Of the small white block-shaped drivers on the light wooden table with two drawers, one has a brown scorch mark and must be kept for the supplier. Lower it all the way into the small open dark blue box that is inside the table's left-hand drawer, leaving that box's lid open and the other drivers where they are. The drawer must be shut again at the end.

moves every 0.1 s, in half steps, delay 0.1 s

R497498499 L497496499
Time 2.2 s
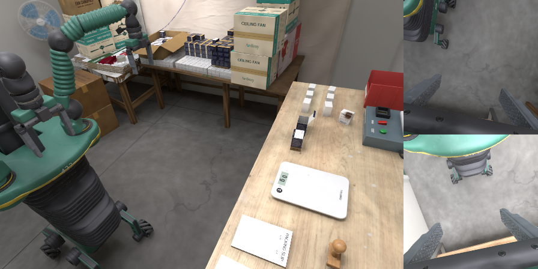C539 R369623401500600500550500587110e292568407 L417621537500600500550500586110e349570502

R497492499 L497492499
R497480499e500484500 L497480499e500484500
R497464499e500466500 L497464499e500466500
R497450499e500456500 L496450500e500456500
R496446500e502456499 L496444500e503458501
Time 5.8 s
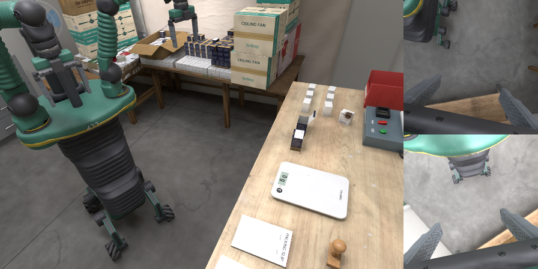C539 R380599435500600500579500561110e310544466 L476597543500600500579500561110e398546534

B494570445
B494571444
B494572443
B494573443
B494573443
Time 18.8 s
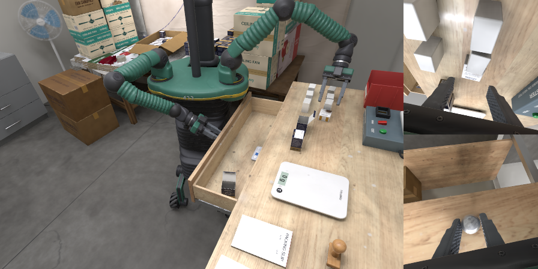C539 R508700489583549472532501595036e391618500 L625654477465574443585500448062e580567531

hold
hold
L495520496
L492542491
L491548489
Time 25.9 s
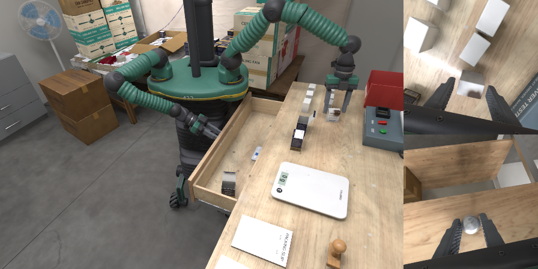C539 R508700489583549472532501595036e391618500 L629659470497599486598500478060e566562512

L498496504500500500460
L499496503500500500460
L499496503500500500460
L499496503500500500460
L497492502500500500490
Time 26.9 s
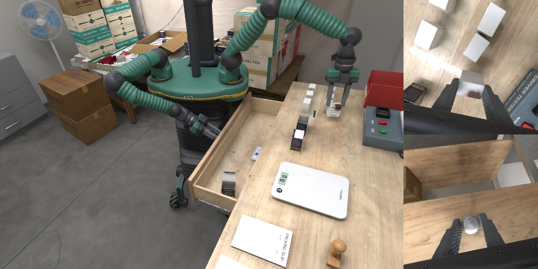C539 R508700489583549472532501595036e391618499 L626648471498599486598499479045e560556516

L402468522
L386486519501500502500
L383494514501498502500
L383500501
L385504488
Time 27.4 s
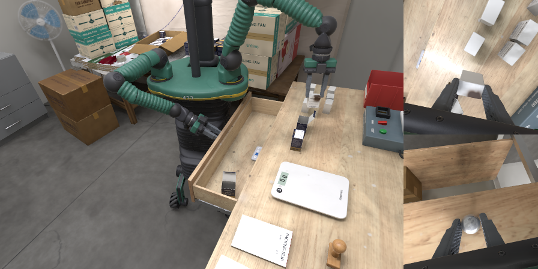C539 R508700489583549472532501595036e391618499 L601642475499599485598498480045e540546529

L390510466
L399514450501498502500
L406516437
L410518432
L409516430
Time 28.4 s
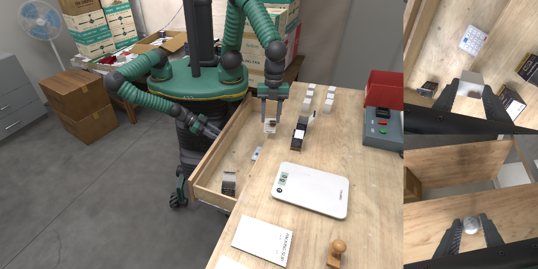C539 R508700489582549472532501595036e392617499 L553651446498599487598500482045e533547521

L412516431498498501500
L412516431
L411516429
L412516431
L414516432
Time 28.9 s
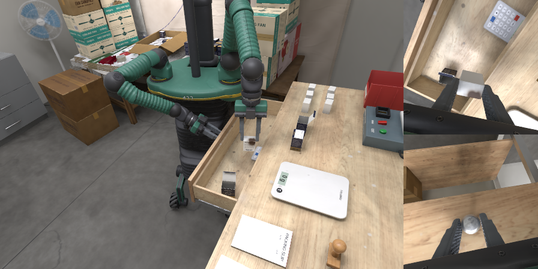C539 R508700489582549472532501595036e392617499 L530656426498599487599500483045e529553505

L418514434497498499500
L432512447
L450508462
L475502480
L493498495498500501500
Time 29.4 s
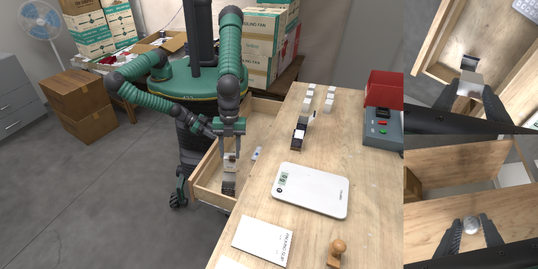C539 R508700489582549472532501595036e392617499 L511660411499599487599499484045e521562492

hold
hold
hold
L499520503500502500500
L499546503500504500500
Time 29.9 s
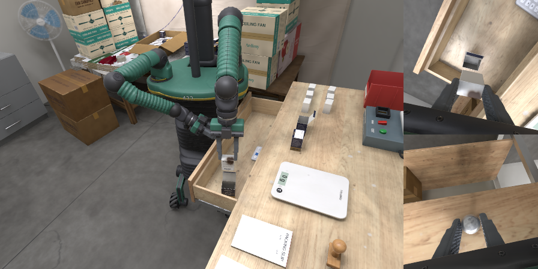C539 R508700489582549472532501595036e392617499 L510661410498599486599500484045e521563491

L499568503500504500500
L499574503500504500500
L499568503498504501500
L499554503
L499542505
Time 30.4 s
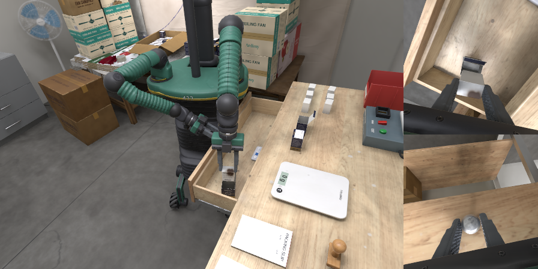C539 R508700489582549472532501595036e392617499 L510678410497599487598500480045e521568485

L498536504
L499534503
L499532503
L499534503
L499538503
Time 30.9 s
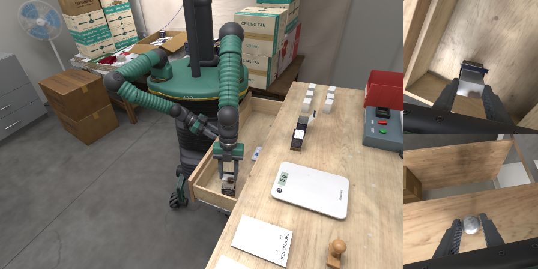C539 R508700489582549472532501595036e392617499 L510689410497599486598500480045e521573482

L498536501
L498530501
L501516502
hold
L499496503
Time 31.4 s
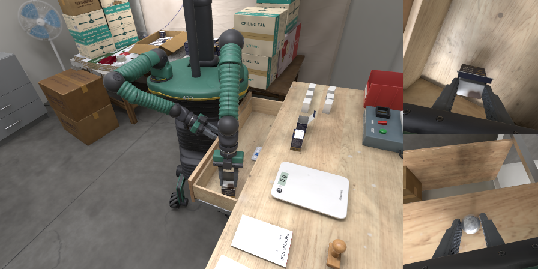C539 R508700489582549472532501595036e392617499 L510698410497599486598500480045e520578478

hold
hold
L499496503500502500511
hold
hold
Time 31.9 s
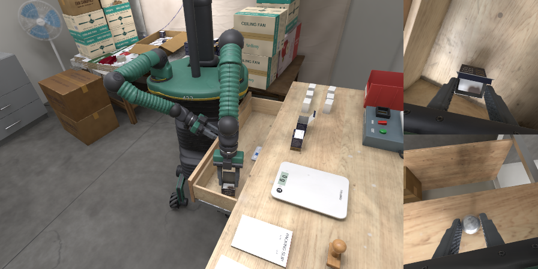C539 R508700489582549472532501595036e392617499 L510698410497599486598500479056e520578478

hold
L500480500
L500454500
L499426503
L499406503
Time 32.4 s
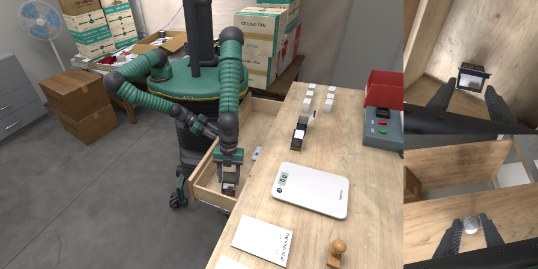C539 R508700489583549472532501595036e392617499 L510690410497599486598500479056e521574481

L499402503
L499412503
L499436503502500499500
L498468501
hold
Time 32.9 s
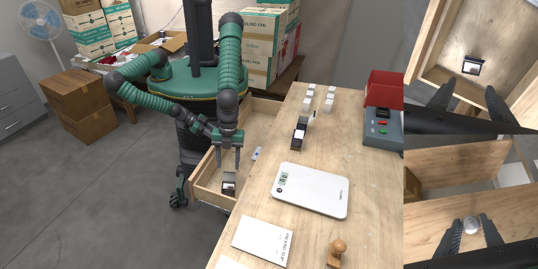C539 R508700489583549472532501595036e392617499 L510671410497599486598500479056e521566488

hold
hold
R518496492 L508480518
R542498480 L518462536
R572498465 L524452546
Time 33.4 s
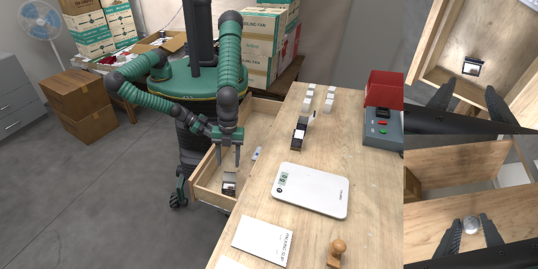C539 R509700489582549472532501595036e392617499 L510669412498599486598500479056e522565489

R593498453 L531454545
R602498448 L532456544
R603498447 L532454544
R600498449 L529452546
R598498450 L527452547
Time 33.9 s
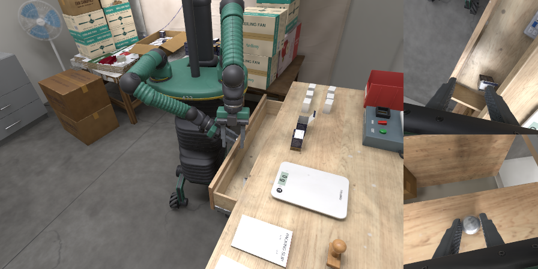C539 R530701477582550473532500595036e413617491 L517657424497599486598500479056e525554502

R596498451e576522491 L524458542
R596498451 L521468532
R596498451 L514482517
R595498449
R587498454
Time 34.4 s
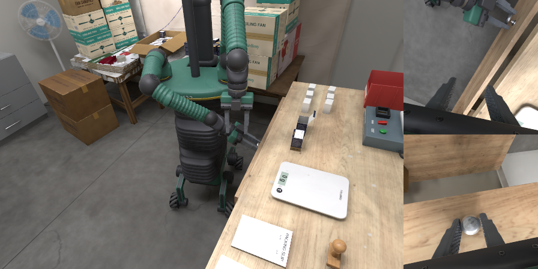C539 R554701465583550474531500595036e434620489 L521649433497599486598500479056e526549513

R575498461
R555498471 L504498500
R541498479
R532498484
R529498486
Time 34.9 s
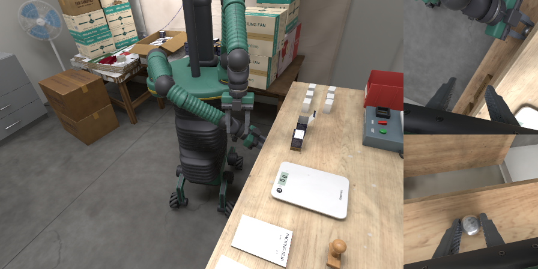C539 R569701458583550473531500595036e449624492 L521649433497599486598500479056e526549513

R517498493
R502498499
hold
hold
hold
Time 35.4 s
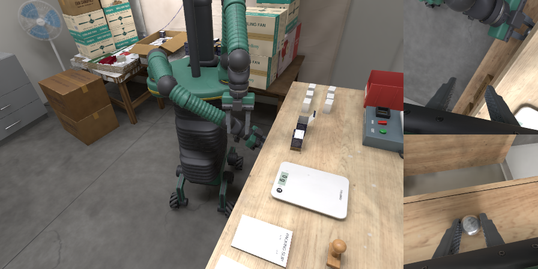C539 R571701457583549473531500595036e451625492 L521649432497599486598500479056e526549513

R502498499497500499522
hold
hold
hold
R493498500
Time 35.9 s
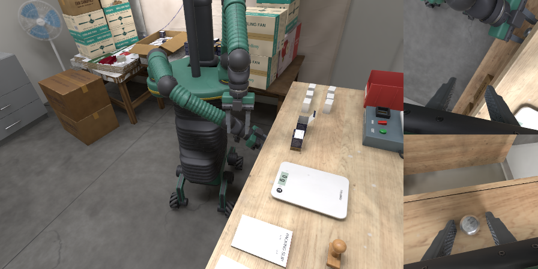C539 R571701457583549472532501595057e451625492 L521649432497599486598500479056e526549513

R472494507
R447490519
R424484525
R417482527
R427484526
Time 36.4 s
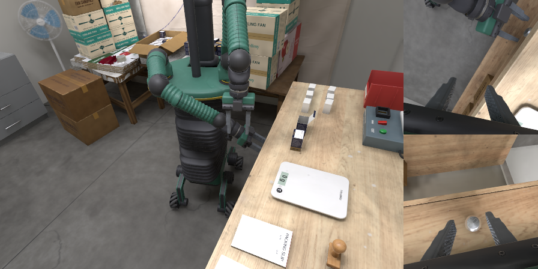C539 R560699460583549472532501595058e442621490 L522649432497599487598500479056e526549513

R445488520
R469494514
hold
R498498504
hold
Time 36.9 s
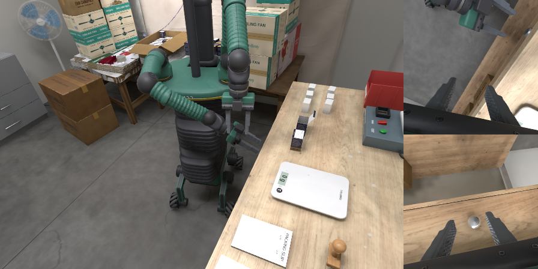C539 R550697463583549472532501595058e431617489 L521649432497599486598500479056e526549513

hold
hold
hold
hold
hold
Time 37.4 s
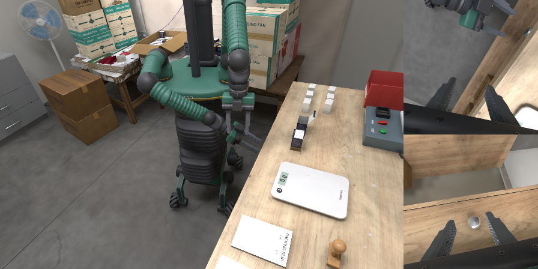C539 R550697463583549472531501595058e431617489 L521649432497599486598500479056e526549513

hold
hold
hold
hold
hold
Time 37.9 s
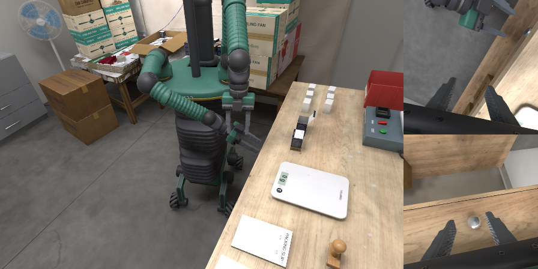C539 R550697463583549472531501595058e431617489 L521649432497599486598500479056e526549513

done
